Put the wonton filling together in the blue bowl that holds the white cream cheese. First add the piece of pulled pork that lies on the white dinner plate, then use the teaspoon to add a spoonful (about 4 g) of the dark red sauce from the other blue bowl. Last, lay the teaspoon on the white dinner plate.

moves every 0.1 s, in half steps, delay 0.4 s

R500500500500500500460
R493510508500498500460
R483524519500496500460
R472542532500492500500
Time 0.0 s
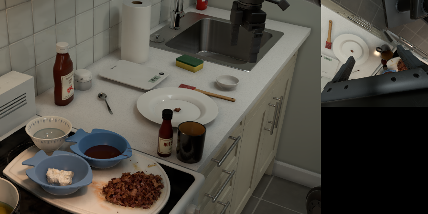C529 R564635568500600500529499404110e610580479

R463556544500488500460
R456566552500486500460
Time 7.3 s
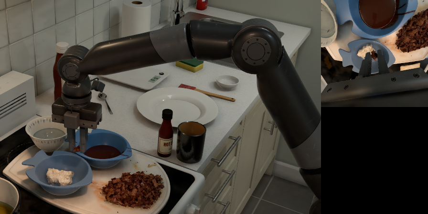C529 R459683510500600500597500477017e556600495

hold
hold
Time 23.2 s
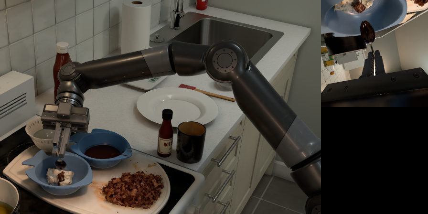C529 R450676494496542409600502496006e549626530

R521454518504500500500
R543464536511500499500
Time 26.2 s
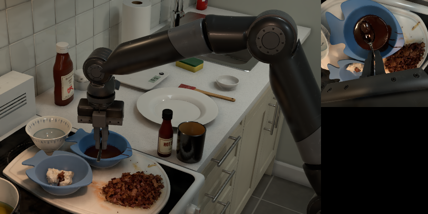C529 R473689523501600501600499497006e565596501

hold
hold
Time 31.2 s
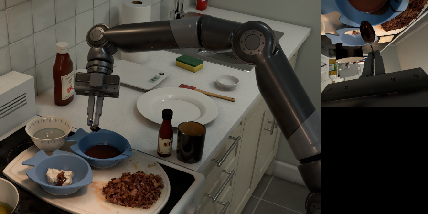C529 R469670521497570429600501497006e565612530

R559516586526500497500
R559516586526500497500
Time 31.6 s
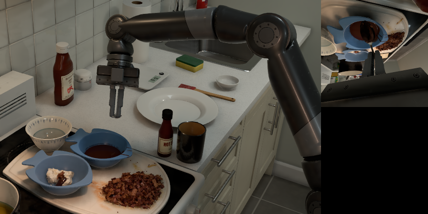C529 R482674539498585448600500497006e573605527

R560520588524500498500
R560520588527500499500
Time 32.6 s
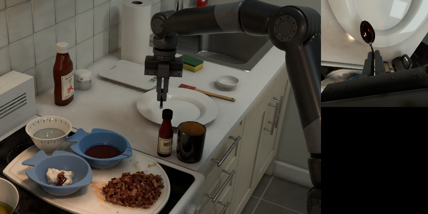C529 R513685587501600490600499497006e585600527

R517532527
R509518511
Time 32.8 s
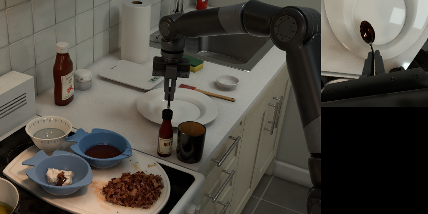C529 R518688595501600495600499497006e587602530

hold
hold
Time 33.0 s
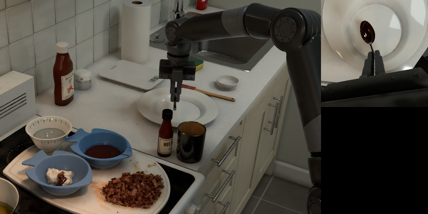C529 R524695605501600500600499497006e588604534

hold
hold
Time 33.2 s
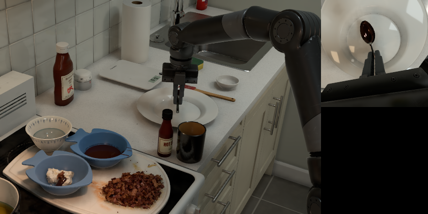C529 R526699608501600501600499497006e588606536

R498512501
R498526501
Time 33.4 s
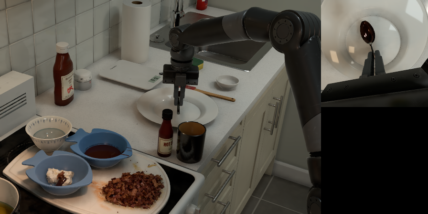C529 R527700608501600501600499497006e588606536

R500532500
R500526500
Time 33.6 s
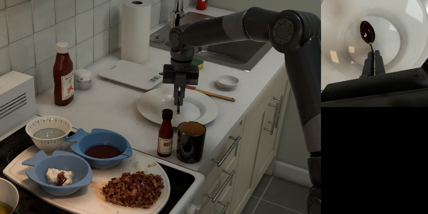C529 R527700608501600501600499497006e588606536

R500514500
R500504500
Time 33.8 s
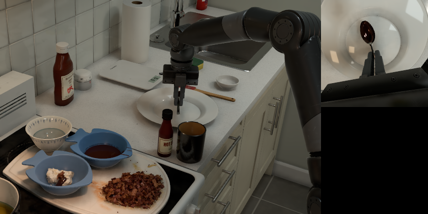C529 R527701608501600501600499497006e588606537

hold
hold
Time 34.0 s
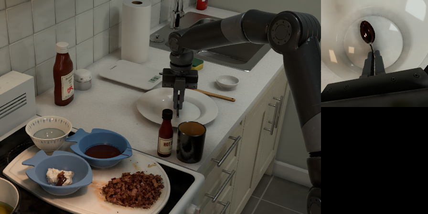C529 R526704608501600501600499497006e588607538

R500500500500500500519
hold
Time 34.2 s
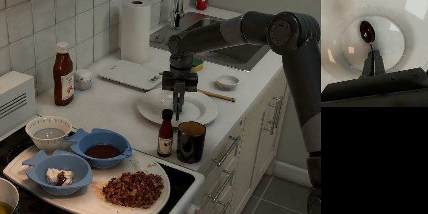C529 R526706608501600501600499497006e588608538

hold
hold
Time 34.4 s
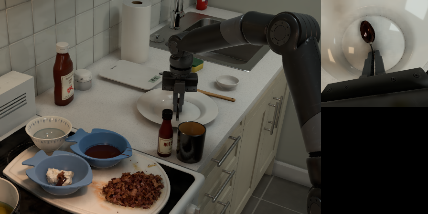C529 R526706608501600501600499497006e588608538

hold
hold
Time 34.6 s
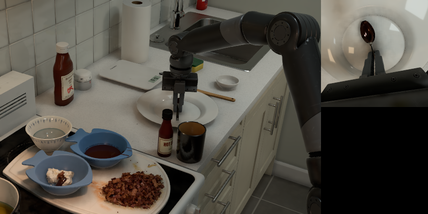C529 R526706608501600501600499497006e588608538

hold
hold
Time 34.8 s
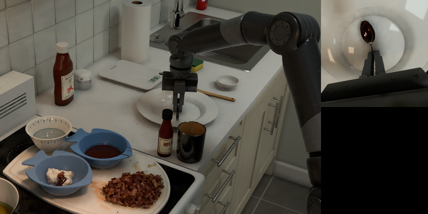C529 R526706608501600501600499497011e588608538

R500488500
R500470500
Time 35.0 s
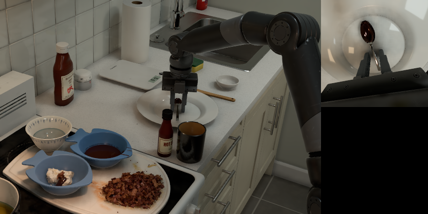C529 R526706608501600501600499497025e588608538

R501452497500500500540
R503442494500500500540
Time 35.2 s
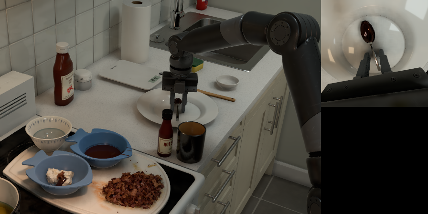C529 R526706608501600501600499497025e588608538

R507434487500500500540
R513424479500500500540
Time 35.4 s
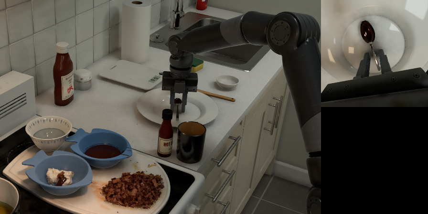C529 R526705608501600501600499497025e588607538

R518420471500500500540
R520420470500500500537
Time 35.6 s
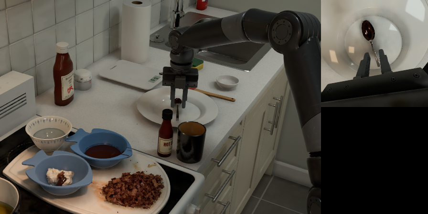C529 R527701608501600501600499497025e588606536

R516434475
R511452482
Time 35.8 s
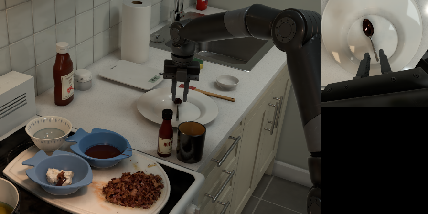C529 R527695607501600501600499497025e589603534

R508472489
hold
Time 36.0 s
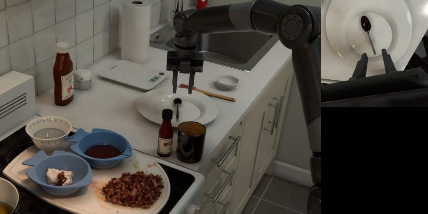C529 R529685604501600501600499497042e592599529

hold
hold
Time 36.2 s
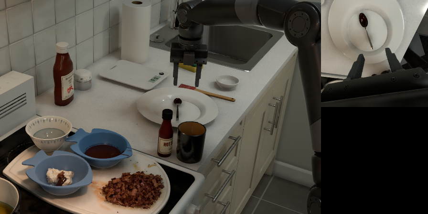C529 R531677601501600502600499497060e594596525

hold
hold
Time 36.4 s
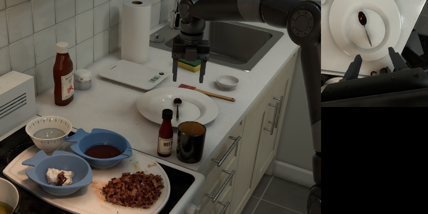C529 R532674600501600501600499497070e594595523

hold
hold
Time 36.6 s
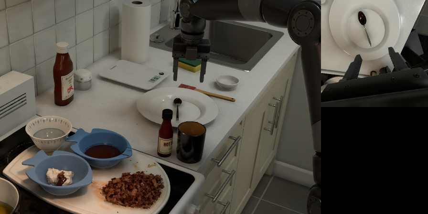C529 R532674600501600501600499497070e594595523

hold
hold
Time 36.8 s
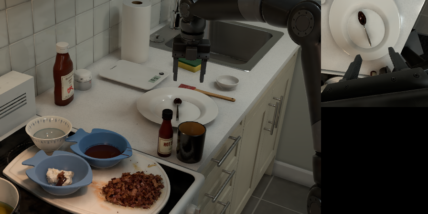C529 R532674600501600501600499497070e594595523

hold
hold
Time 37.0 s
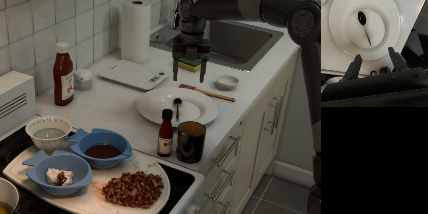C529 R532674600501600501600499497070e594595523

hold
hold
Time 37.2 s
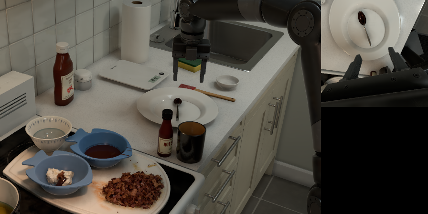C529 R532674600501600501600499497070e594595523

hold
hold
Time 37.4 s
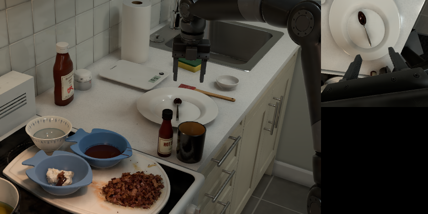C529 R532674600501600501600499497070e594595523

hold
hold
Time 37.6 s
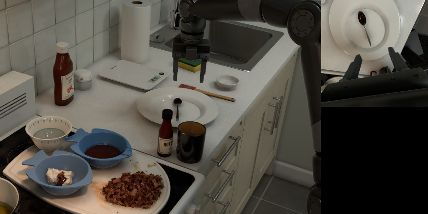C529 R532674600501600501600499497070e594595523

hold
hold
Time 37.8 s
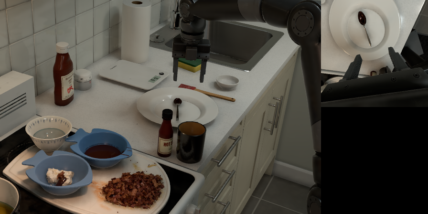C529 R532674600501600501600499497070e594595523

hold
hold
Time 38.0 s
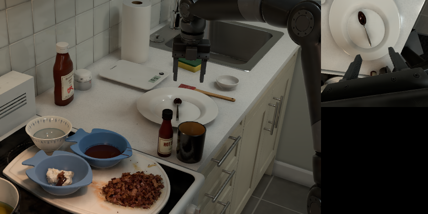C529 R532674600501600501600499497070e594595523

done
